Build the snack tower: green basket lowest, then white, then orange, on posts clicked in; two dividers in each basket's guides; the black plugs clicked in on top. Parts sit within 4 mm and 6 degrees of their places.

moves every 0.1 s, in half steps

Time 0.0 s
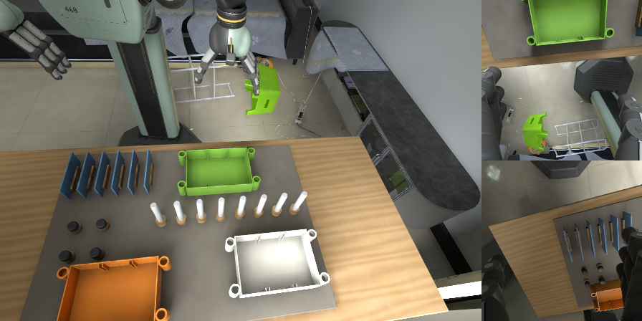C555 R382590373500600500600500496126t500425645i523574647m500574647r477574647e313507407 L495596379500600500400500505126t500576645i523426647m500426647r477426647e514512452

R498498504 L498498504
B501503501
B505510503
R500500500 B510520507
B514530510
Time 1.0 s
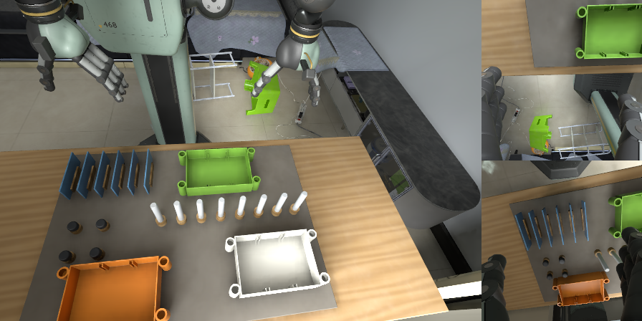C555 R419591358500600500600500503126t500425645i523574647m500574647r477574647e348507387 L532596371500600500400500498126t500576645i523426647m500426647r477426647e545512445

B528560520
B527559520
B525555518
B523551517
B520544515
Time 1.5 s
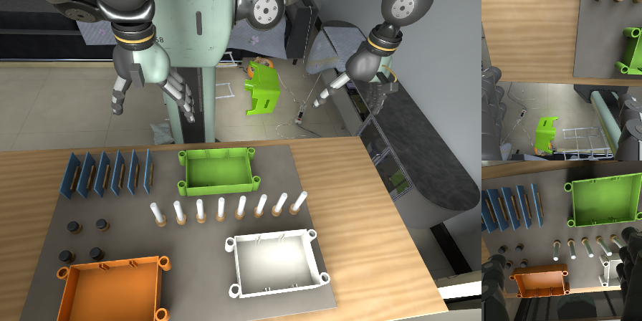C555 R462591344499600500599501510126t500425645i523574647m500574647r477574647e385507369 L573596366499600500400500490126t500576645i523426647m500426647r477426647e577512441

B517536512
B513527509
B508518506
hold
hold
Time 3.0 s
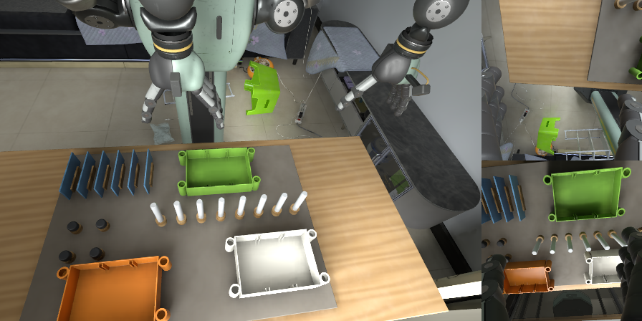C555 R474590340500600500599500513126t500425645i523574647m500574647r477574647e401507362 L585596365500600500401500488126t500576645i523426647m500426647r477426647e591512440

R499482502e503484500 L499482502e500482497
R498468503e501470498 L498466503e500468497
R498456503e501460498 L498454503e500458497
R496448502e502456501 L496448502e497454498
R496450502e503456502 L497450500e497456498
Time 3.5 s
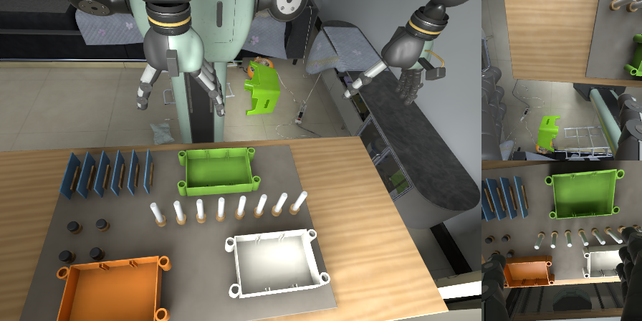C555 R474580340500600500599500513126t500425645i523574647m500574647r477574647e401499362 L585585365500600500401500488126t500576645i523426647m500426647r477426647e590503440

R499452502e503458502 L499452502e497456498
R499458502e504460498 L498458503e500460497
R498460503e502460497 L498458503e501460496
R498460503e502460497 L496458502e501458496
R496456502e501458498 L496456502e498458496
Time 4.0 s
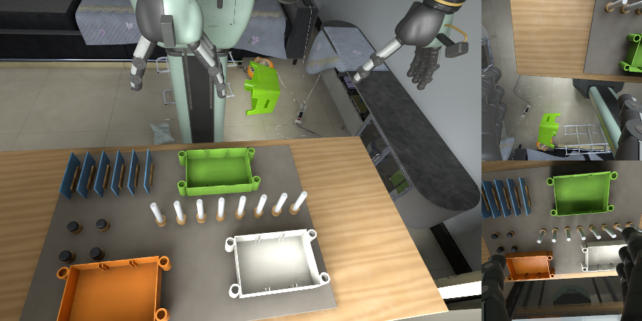C555 R474568340500600500599500513126t500425645i523574647m500574647r477574647e401487363 L585574365500600500401500488126t500576645i523426647m500426647r477426647e590492440

R496456502e503458500 L498456503e500458497
R498458503e501460498 L499456502e501458496
R498462503e502462497 L499460502e501460496
R499460502e503460500 L498458503e501460496
R497460500e502460497 L496460502e501460496
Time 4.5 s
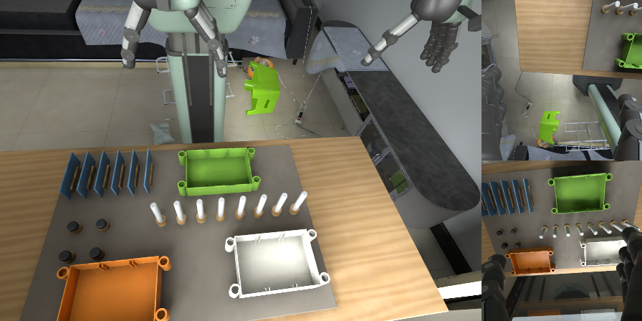C555 R474558340500600500599500513126t500425645i523574647m500574647r477574647e401476363 L585564365500600500401500488126t500576645i523426647m500426647r477426647e590480440

R496466502e502462494 L496466502e505462494
R498482503e501476493 L498480503e505474494
R498494503
hold
hold
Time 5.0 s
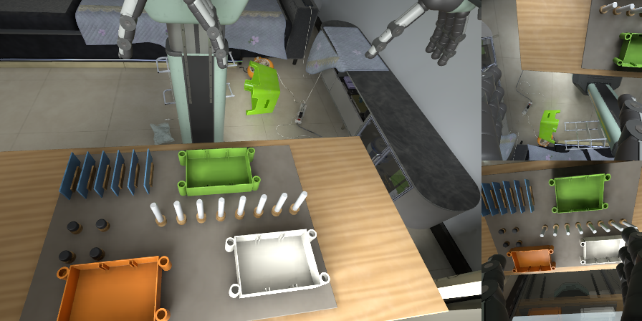C555 R474554340500600500599500513126t500425645i523574647m500574647r477574647e401471362 L585559365500600500401500488126t500576645i523426647m500426647r477426647e591475440

hold
hold
E494501
E473506
E441513
E411520
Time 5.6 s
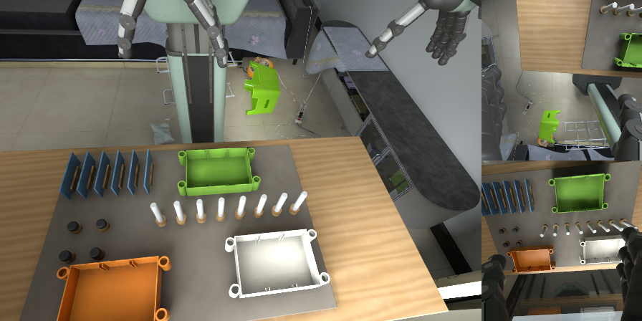C555 R474554340500600500599500513126t500425645i523574647m500574647r477574647e401471362 L585559365500600500401500488126t500576645i523426647m500426647r477426647e591475440

E395523
E401522
E426516
R498498501
hold
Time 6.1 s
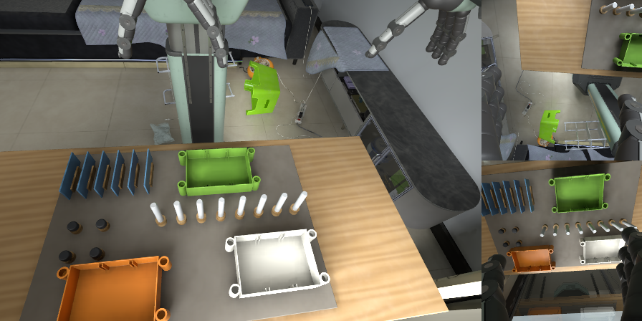C555 R474554340500600500599500513126t500425645i523574647m500574647r477574647e401470362 L585559365500600500401500488126t500576645i523426647m500426647r477426647e591475440

hold
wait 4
Li500498499r500498499
Li500491496r500491496
Li500483491r500483491
Li500481489r500481489
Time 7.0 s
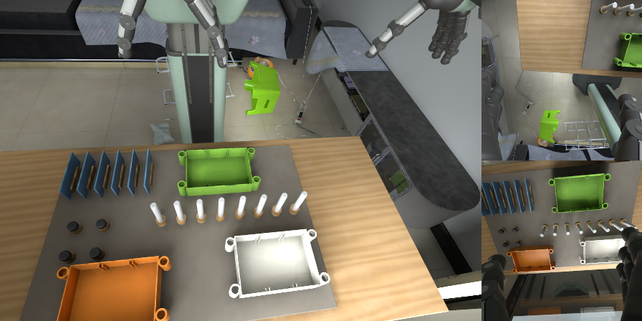C555 R474554340500600500599500513126t500425645i523574647m500574647r477574647e401470362 L585559365500600500401500488126t500576645i523418643m500426647r477418643e591475440

Li500480487r500480487
Li500486490r500486490
hold
hold
Li500498498r500498498
Li500497497r500497497
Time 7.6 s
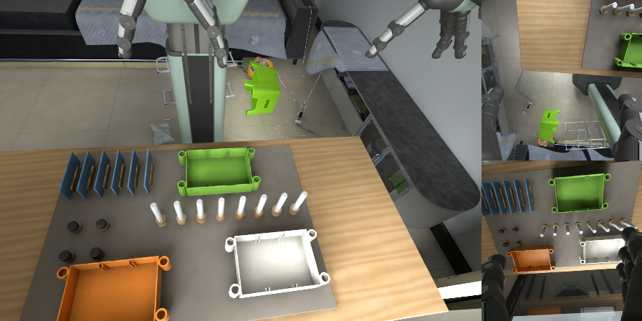C555 R474554340500600500599500513126t500425645i523574647m500574647r477574647e401470362 L585559365500600500401500488126t500576645i523400631m500426647r477400631e591475440

L500500504500498500500
L505502507498492502500
L509504509498488502500
L513508513496484504500
L519512516496478504500
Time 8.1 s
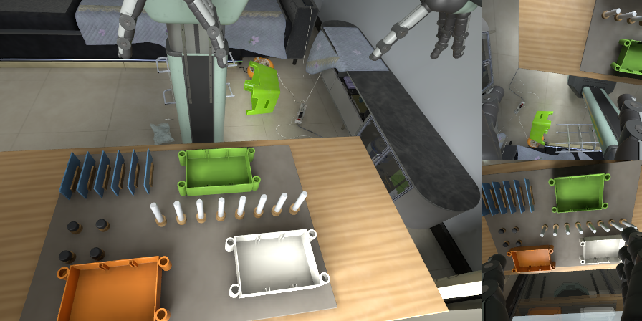C555 R474554340500600500599500513126t500425645i523574647m500574647r477574647e401470362 L588561367498600497403497477126t500576645i523400631m500426647r477400631e593478443

L520514518495472506500
L520520518495468508500e518528526
L520526520495468508500
L520532520497464510500
L516538520497462512500
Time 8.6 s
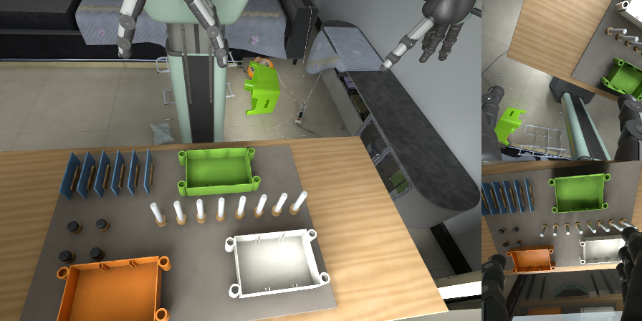C555 R474554340500600500599500513126t500425645i523574647m500574647r477574647e401471362 L594569371491599492415488449126t500576645i523400631m500426647r477400631e599487451

L510544517499460514500e532560525
L503550514498460516500e534570521
L497556512500460516500e531570513
L489560507503462514500e529570507
L478562502506462517500e530574497
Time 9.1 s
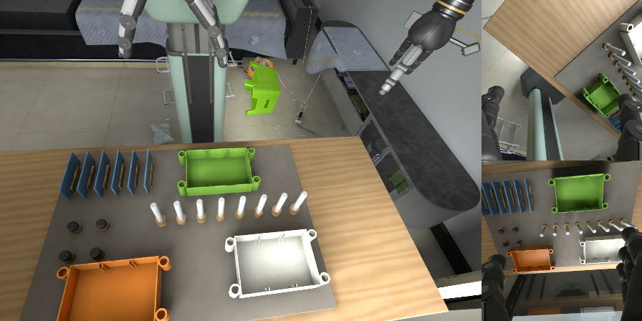C555 R474554340500600500599500513126t500425645i523574647m500574647r477574647e401470362 L594584374479597487443477421126t500576645i523400631m500426647r477400631e607505457

L468562495506464517500e527576489
L463562488509468515500e526576478
L457560486511470515500e525574472
L452556481511474513500e522568464
L446552479511476509500e517562453
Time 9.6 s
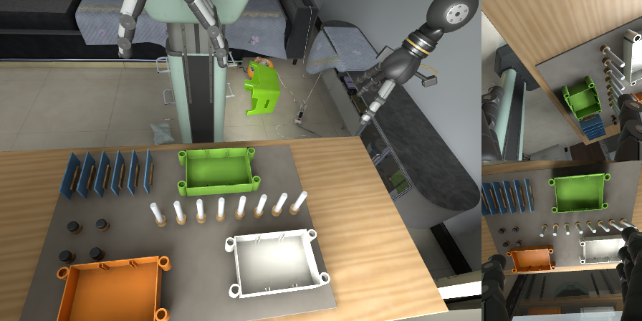C555 R474554340500600500599500513126t500425645i523574647m500574647r477574647e401470362 L583601369469594489471479407126t500576645i523400631m500426647r477400631e613524452

L442548476513478507500e515556445
L444540476514480503500e514544441
L446536477514482499500e508534436
L452530479512484497500
Re504500500 L456526482511486495500e502520436
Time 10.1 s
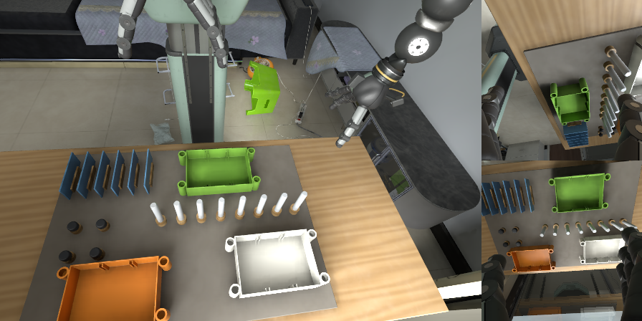C555 R474554340500600500599500513126t500425645i523574647m500574647r477574647e401470362 L570611363469595495487490401126t500576645i523400631m500426647r477400631e616536436

L462520482511486491500e502510436
L466516479509486487500e499500430
L474512481510488485500e494494433
L483510486508488485500e495490443
L489506489504488482500e495484451
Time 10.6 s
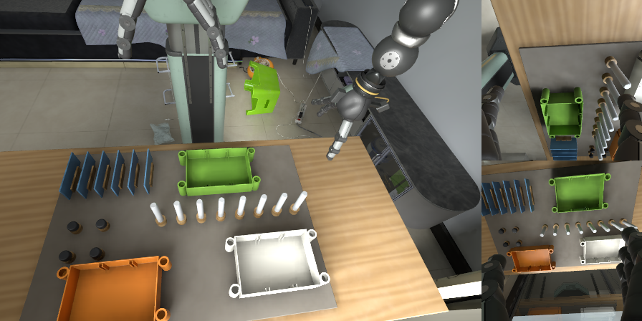C555 R474554340500600500599500513126t500425645i523574647m500574647r477574647e401470362 L563616358481598500500500400126t500576645i523400631m500426647r477400631e615536419

L495502491504490484500e490480455
L499500492502490484500e490480459
L503498492502490484500e492480463
L505498492499492486500e489480469
L505496492499494488500e492482475
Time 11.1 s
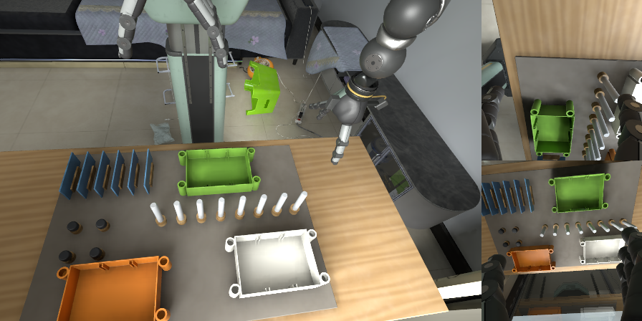C555 R474554340500600500599500513126t500425645i523574647m500574647r477574647e401470362 L564616355495600500509501400126t500576645i523400631m500426647r477400631e613530410

L504496496499494490500e492484479
L502496498501496492500
L502496500500498496500
hold
hold
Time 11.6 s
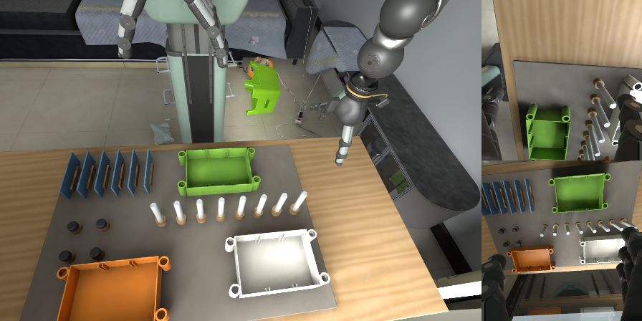C555 R474554340500600500599500513126t500425645i523574647m500574647r477574647e401470362 L566616354500600500512500401126t500576645i523400631m500426647r477400631e612528407

hold
hold
hold
L496496502
L496496504
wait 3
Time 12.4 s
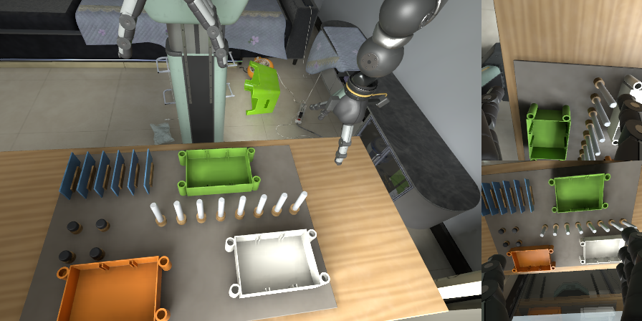C555 R474554340500600500599500513126t500425645i523574647m500574647r477574647e401470362 L565616355500600500512500401126t500576645i523400631m500426647r477400631e612528407

R478516504t500503500i500497500m500497500r500497500 Lt500497500i500498498m500503500r500498498
R453536506500500498500t500506500i500494500m500494500r500494500 L498496502t500493500m500507500e496488496
R431554505t500509500i500491500m500491500r500491500 L496494502t500491500m500510500e496484496
R417566504500500496500t500510500i500490500m500490500r500490500 Lt500490500m500510500e496488496
R415572506t500510500i500489500m500489500r500489500 L496494502t500490500i500497497m500510500r500497497
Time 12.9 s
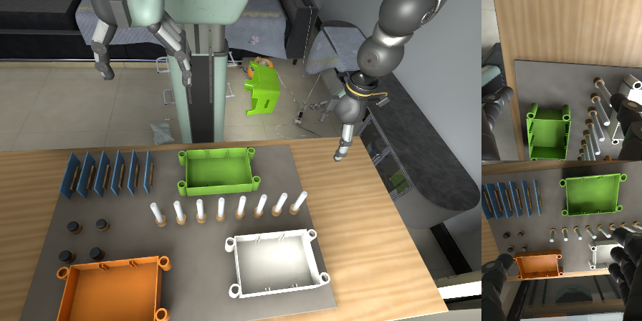C555 R459567341502600500599498513110t500435646i523563647m500563647r477563647e388476360 L565615354500600500512500401110t500565645i523401632m500438647r477401632e612526407

R415574508500500498500t500508500i500489500m500489500r500489500 L500494502t500492500m500510500
R417574508500500498500t500506499i500489499m500489499r500489499 L502494502t500493500m500511500e494486495
R419572508500500496500t500506499i500489499m500489499r500489499 L500494502t500494500m500511500
R415574508t500506500i500489500m500489500r500489500e427552509 L498494502498500498500t500494499m500511500
R415574508500500498500t500508499i500489500m500489500r500489500e430552513 Lt500493499m500511500
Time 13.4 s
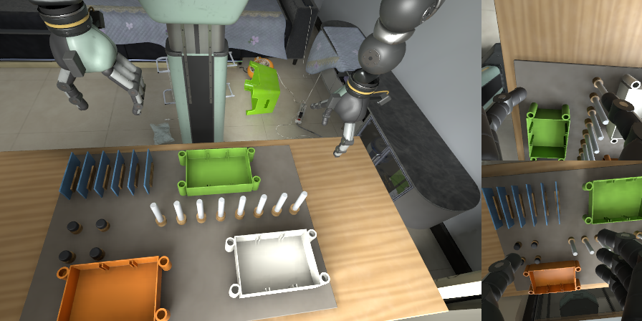C555 R439585342504600501599495513087t500443645i523548646m500548646r477548646e366491360 L565614354500600500512500401087t500556646i523401632m500452647r477401632e612523407

R419572506500500498500t500509499i500489500m500489500r500489500e432556518 L498500502t500492499m500511500
R419574506500500498500t500510500i500488500m500488500r500488500e431560523 L500504502t500492500m500512500
R419576506500500498500t500510500i500488500m500488500r500488500 L500504502t500491500m500512500
R421574506500500498500t500510500i500488500m500488500r500488500e433580532 L498502502t500491500m500511500
R421576506498502498500t500510500i500488500m500488500r500488500e434588540 L498502502t500491500m500505500
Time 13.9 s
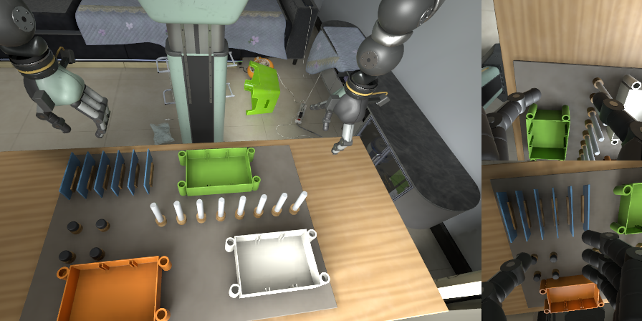C555 R415608343508600501599492512055t500457645i523529647m500529647r477529647e347509367 L565615354500600500512500401057t500544645i523401632m500470647r477401632e611524407

R421578506498502498500t500510500i500488500m500488500r500488500e439590548 Lt500491500m500505500
R423578507500500498500t500511500i500494500m500494500r500494500e447584553 L500500502t500490500
R425580507500500498500t500512500i500495500m500495500r500495500e452576558 L500500502t500489500
R427582507498500498500t500512500i500497500m500496500r500496500e460568560 Lt500497500m500505499
R431582507498500498500t500512500i500497500m500497500r500497500e471556553 L500502502t500489497i500499499m500519494r500499499
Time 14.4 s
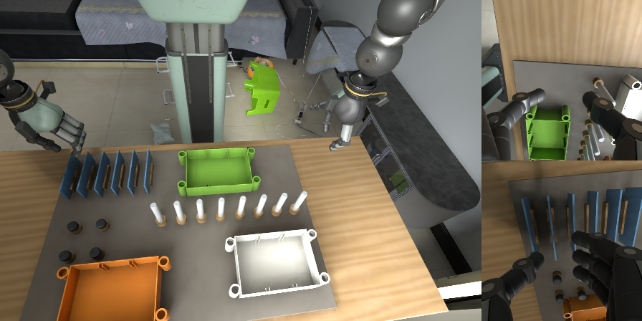C555 R394630344510599501599490512030t500472645i523520647m500519647r477519647e333531383 L565615354500600500512500401041t500533645i523401632m500475646r477401632e611524406

R435586506500500498500t500503500e482542540 Lt500498500i500496497m500499500r500496497
R443582503500500498500t500511496i500493498m500493498r500493498e489532527 Lt500498500m500498501e498504496
R464566502498500498500t500502500i500499500m500499500r500499500e494522518 Lt500499501m500490503
R482546504t500502500e500512504 Lm500495501
R494520501t500508498i500497499m500497499r500497499
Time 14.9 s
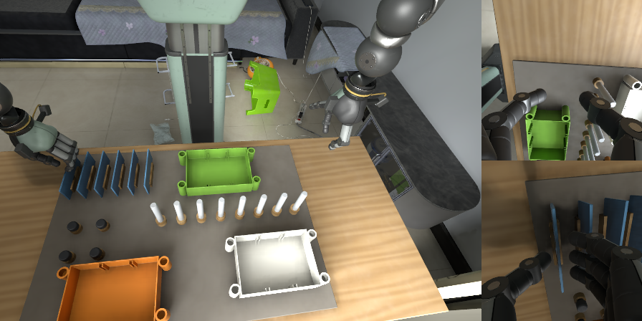C555 R384648345512599502599488512020t500479644i523517646m500516646r477516646e330539390 L565616354500600500512500401037t500529645i523398629m500474647r477398629e611524406

R500504502t500499501i500502501m500502501r500502501
Rt500500501i500501500m500501500r500501500
Rt500498502i500503501m500503501r500503501
L500498502
hold
L502498502
R502496502
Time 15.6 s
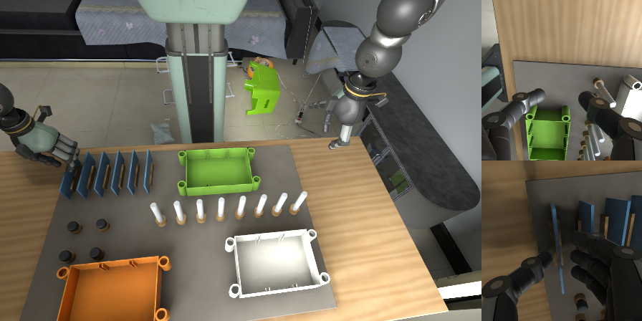C555 R384648345512599501599488512020t500480645i523518647m500517647r477517647e330539390 L565616354500600500512500401038t500529645i523397629m500473647r477398629e611524406

hold
hold
hold
R498518500t500504500i500497500m500497500r500497500
R498534500500498500500t500506500i500495500m500495500r500495500
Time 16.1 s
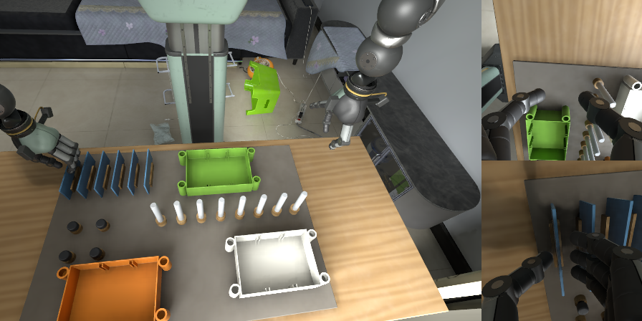C555 R384651345512599501599488512018t500481645i523517647m500516647r477517647e330540389 L565615354500600500512500401038t500529645i523397629m500473647r477397629e611524406

R498540500m500495500r500495500
R500532500t500506500i500495500m500495500r500495500
R500522502t500506500i500495500m500495500r500495500 L502500502
R500512504t500506500i500495500m500495500r500495500
Rt500506500i500495500m500495500r500495500
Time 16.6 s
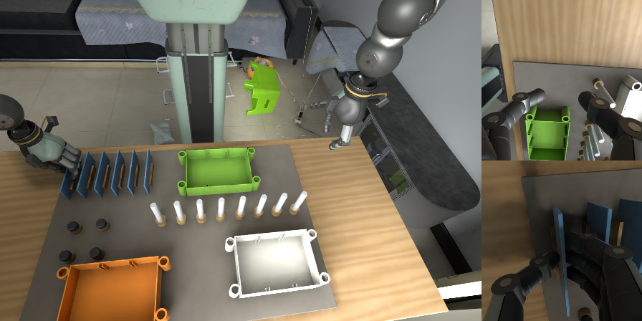C555 R384658345512599501598488513003t500489645i523510647m500509647r477509647e332541385 L565616354500600500512500401038t500529645i523397629m500473647r477397629e612524407

Rt500506500i500495500m500495500r500495500 L500498502
Rt500502499i500499500m500499500r500499500
Rt500508496i500497498m500496498r500496498
Rt500514492i500493496m500493496r500493496
R500498502t500518490i500491495m500491495r500491495
R502490502t500517491
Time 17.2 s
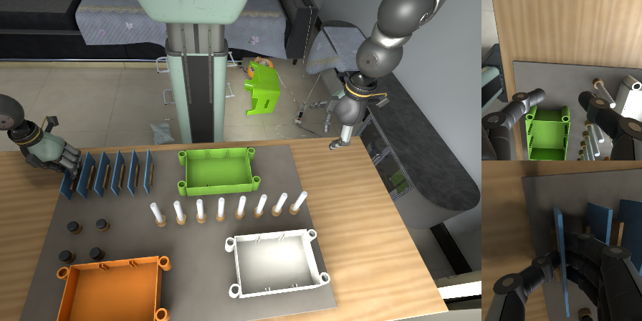C555 R384658345512599501598488513000t500491645i523508646m500508646r477508646e332542385 L565616354500600500512500401038t500529645i523397629m500473647r477397629e612524407

R502480500m500491496r500491496
R500470500i500491497
R502458502
R510432505
R520410504
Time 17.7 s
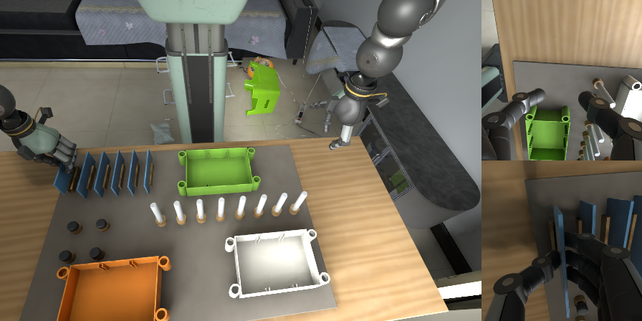C555 R384647345512599501598488513000t500492645i523508647m500508646r477508646e330540390 L565616354500600500512500401038t500529645i523397629m500473647r477397629e612524407

R540404504500500498500
R560410508500500498500
R579430510500500500500
R596446509498500500500e529474426 Le498498498
R602464510
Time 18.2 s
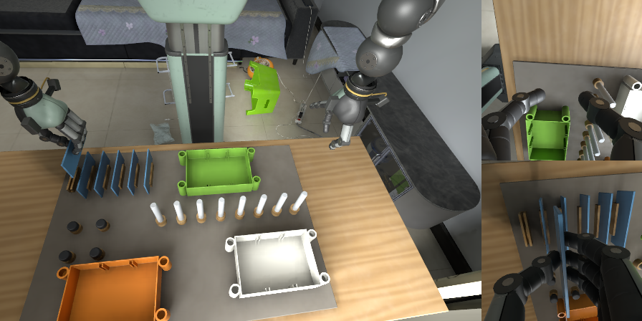C555 R399627346513599500598487513000t500492645i523508647m500508646r477508646e333535383 L565615354500600500512500401038t500529645i523397629m500473647r477397629e611524406

R605476512
R609488515
R611496513498500500500
R611504513e593488394
R607508512498500498500e603494408
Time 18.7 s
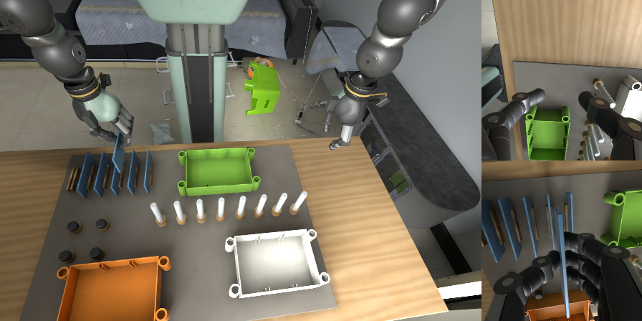C555 R432624349513599499598487513000t500492645i523508647m500508646r477508646e353530355 L565616354500600500512500401038t500529645i523397629m500473647r477397629e611524406

R607510510e606502418
R607512512498500498500e616508427
R607514512496502498500e621510437
R607516512e619516449
R605516512498500498500e620520461
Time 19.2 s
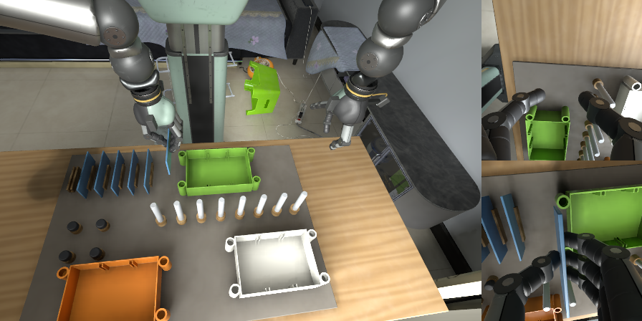C555 R462628352514599497598486512000t500492645i523508647m500508646r477508646e385532335 L566616354500600500512500401038t500529645i523397629m500473647r477397629e611524407

R605518512e621520472
R605522512498500498500e616520481
R603524512496500498500
R601528512
R591532511
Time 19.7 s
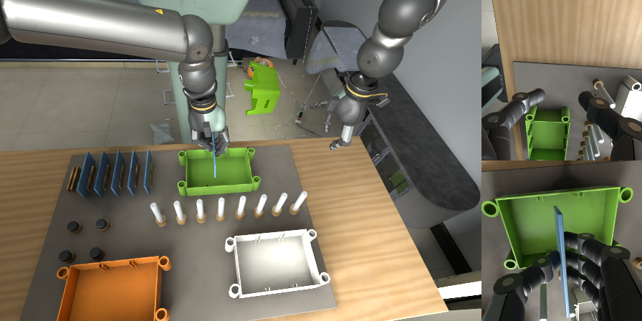C555 R491634355515599496598486513000t500492645i523508647m500508646r477508646e417538331 L566616354500600500512500401038t500529645i523397629m500473647r477397629e611524407

R564532508498500498500
R534528505
R512516503
hold
hold
